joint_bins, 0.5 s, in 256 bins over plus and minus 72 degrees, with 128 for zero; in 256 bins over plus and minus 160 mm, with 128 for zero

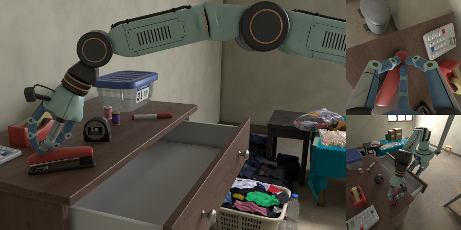R joints -27 61 32 -6 45 77, 718 370 208, 47 23 -85, 62 -77 13, 11, tips 0 -15 147, 12 7 146, -10 6 145. Torso joints 181. Camera 165 965 491, 36 -89 -27, -93 -37 0

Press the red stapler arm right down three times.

128 125 125 128 133 128 29 128 128 128 128 128 128 128 129 129 128
